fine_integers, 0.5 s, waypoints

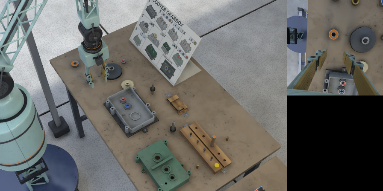R 483 -5 75, 0 0 -100, 100 0 0, 60. Camera 6 -1146 1547, 33 50 -80, 84 -55 0
48293,-528,7468,22222,22146,30,5994

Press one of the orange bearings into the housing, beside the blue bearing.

46811,6403,5614,22181,22222,-3,5992
